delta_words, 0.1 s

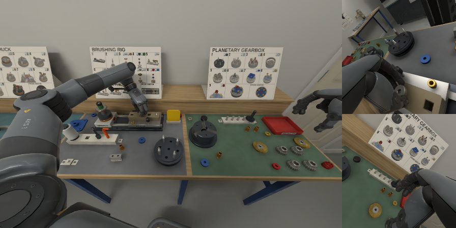R 445 256 263, 0 100 0, 9 0 100, 62, tips 17 7 124, 27 86 125, 6 86 125, -13 40 67. L -180 444 510, 1 100 0, -78 0 63, 21, tips 17 -27 123, 25 -63 124, 6 -65 124, -14 -43 57. Base. Head 15 42. Camera 1400, 0 67 74, 100 0 0

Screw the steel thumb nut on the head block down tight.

R right 0 open 1t500500500i500500500m500500500r500500500 L right 1 down 1 ccw 12 open 2t501501500i500499500m500498500r500500500 B500500500
